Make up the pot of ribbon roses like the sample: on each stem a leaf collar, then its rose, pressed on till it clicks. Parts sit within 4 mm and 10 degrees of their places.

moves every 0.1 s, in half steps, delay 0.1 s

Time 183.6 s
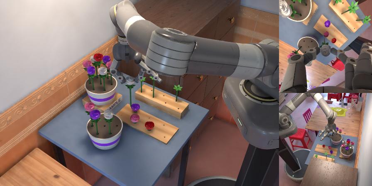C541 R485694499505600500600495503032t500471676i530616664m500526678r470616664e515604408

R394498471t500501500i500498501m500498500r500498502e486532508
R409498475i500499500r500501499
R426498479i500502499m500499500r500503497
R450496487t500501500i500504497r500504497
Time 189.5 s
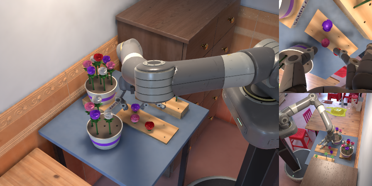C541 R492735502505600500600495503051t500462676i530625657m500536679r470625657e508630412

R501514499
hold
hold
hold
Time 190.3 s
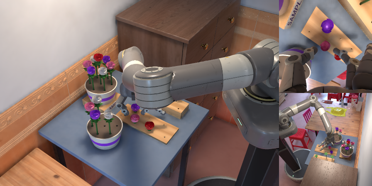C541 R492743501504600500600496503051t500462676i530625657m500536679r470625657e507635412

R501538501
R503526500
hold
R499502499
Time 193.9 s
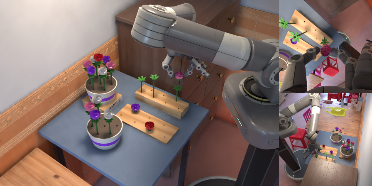C541 R542710529504600500600496503035t500470676i530620661m500528678r470618663e507605443

hold
R500506500
R501516499
R501528499
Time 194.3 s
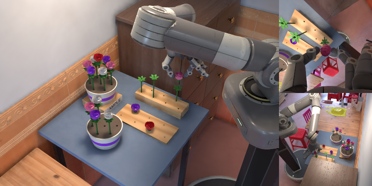C541 R542711529504600500600496503035t500470676i530620661m500528678r470617663e507606442

R501534499
R500528497
R501518499
R500510500
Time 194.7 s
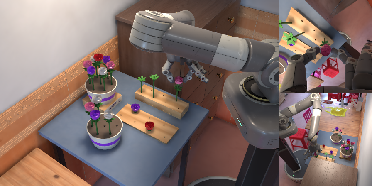C541 R542717528504600500600496503035t500470676i530620661m500528678r470617663e505610444

R500504500
R500504500
R500506500
R500506500
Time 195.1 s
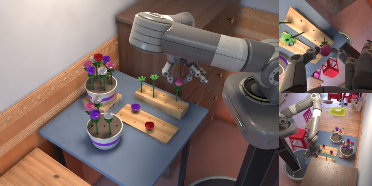C541 R542719528504600500600496503035t500470676i530620661m500528678r470617663e505611444

R500506500
R500506500
R500506500
hold
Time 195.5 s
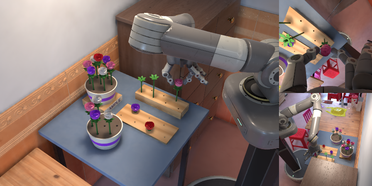C541 R542720528504600500600496503035t500470676i530620661m500528678r470617663e505612445

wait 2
R499502501
R498504504t500500499m500499500r500505496
Rt500500499i500501499m500499500r500502499
Rt500499500i500501500m500501500r500499500
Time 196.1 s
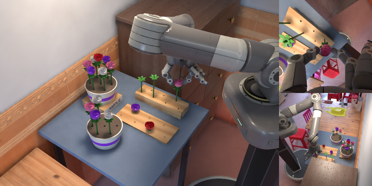C541 R542721529504600500600496503035t500469676i530620661m500528678r470618663e505613445

R500500500t500498501m500502500r500498501
Rt500496501i500501499m500504500
Rt500495500i500501500m500505500r500501500
Ri500502498m500505500r500504497
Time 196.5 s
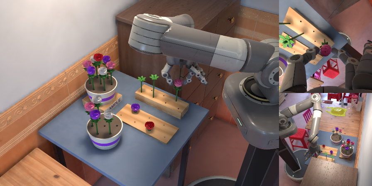C541 R542721529504600500600496503039t500468676i530620661m500530679r470617663e505613445

Ri500502498r500505496
Ri500503497r500505496
hold
R500498500r500502498
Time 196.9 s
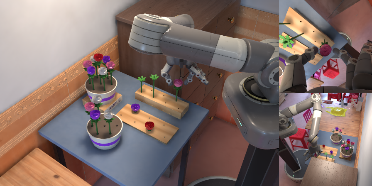C541 R542721529504600500600496503048t500464676i530620662m500535679r470623658e505613445

R500486500
R500474500t500504500i500505496m500496499e503488492
R500468500t500503499i500504496m500494498r500502498
R500470500t500503500i500504496m500496500
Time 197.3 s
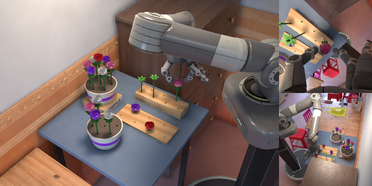C541 R542717529504600500600496503045t500465676i530622659m500533678r470622660e505611444

R500482500t500502500i500501499m500496500
Ri500501499m500500501
Rr500504496
Rt500504500m500496500r500503497
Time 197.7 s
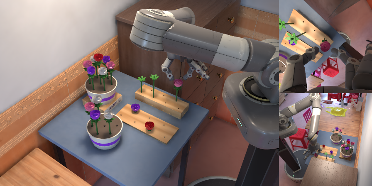C541 R542714529504600500600496503039t500467676i530624657m500530678r470621660e506609443

Rt500512500m500488500
hold
Rt500502500m500497499
Rt500505499i500496503m500492498r500502498
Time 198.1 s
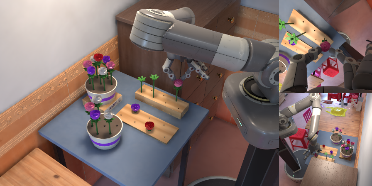C541 R542714529504600500600496503020t500477676i530624657m500520678r470621661e506609443

Rt500501500i500501500m500498500r500504496
Rt500504499i500499501m500494499r500503497
Rt500502501i500502498m500501501r500505495
Rt500501500i500501500m500498500r500505496
R500506500t500504499i500497503m500494498r500503498
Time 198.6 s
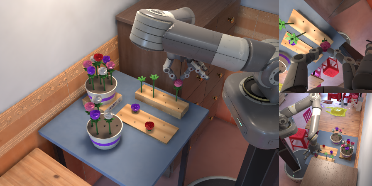C541 R542714529504600500600496503013t500479676i530623658m500516678r470619662e506609443

R500512500t500501500i500501499m500502500r500505496
R501512501i500501499
R501510501m500505502
R500512500m500504502r500502498
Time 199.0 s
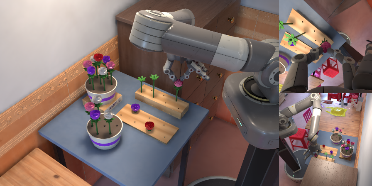C541 R542716529504600500600496503012t500480675i530624657m500515677r470623658e505610444

R499514499
R499516499m500503502
R497518497m500504503
Rt500502499m500501501r500501499
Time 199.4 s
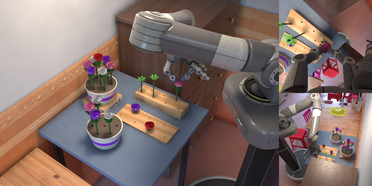C541 R543717529505600500600495503012t500480676i530624657m500515676r470623659e505611444

R496516498t500505499i500495504m500496500r500499501
Rt500507497i500493506m500492498r500495504
Ri500492506r500492507
Ri500492506r500491507
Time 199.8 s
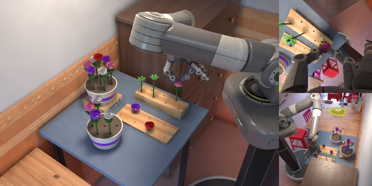C541 R542717529505600500600495503009t500481675i530619661m500514675r470619662e505611444

Ri500492506r500492506
Ri500492505r500492505
Rt500504499i500492505r500494504
Rt500502500i500492505m500504503r500495503
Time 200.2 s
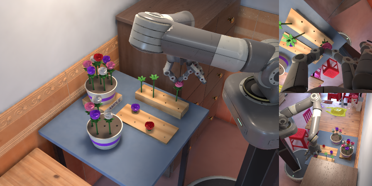C541 R542718529504600500600496503000t500484674i530609668m500506672r470608670e505611444

R500514500t500501500i500494504m500506504
R500516500i500497502r500501499
Ri500501500r500501499
hold
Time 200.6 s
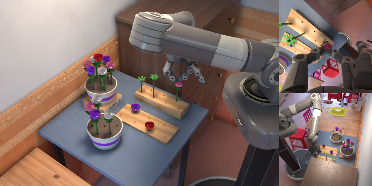C541 R542718529504600500600496503000t500484674i530603672m500505671r470606671e505611445

R501516499i500501499r500499500
Ri500501499
hold
Ri500502499r500501499
R501510499t500501500i500502499m500507505r500502499
R501492499t500494501i500507495m500514506r500508495
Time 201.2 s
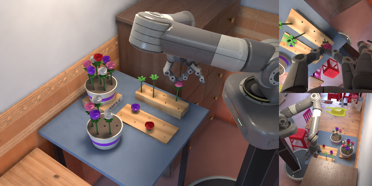C541 R542718529504600500600496503000t500483674i530606670m500505671r470606670e505611445

R501478499t500485502i500514490m500524507r500514490
R501482499t500480502i500515489m500526505r500516488
Rt500484501i500511491m500518502
Ri500506495r500506495
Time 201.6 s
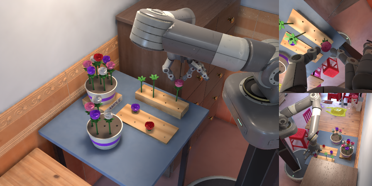C541 R542715529504600500600496503037t500469676i530620660m500529678r470621660e506609444

R499502501
R500504500
R500508500
R500512500
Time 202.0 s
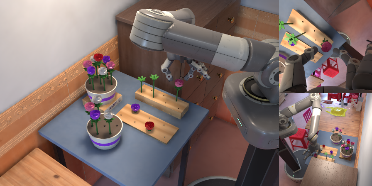C541 R542715529504600500600496503049t500463676i530625657m500535678r470624657e506609444

R500514500
R500516500
R500518500
R500518500
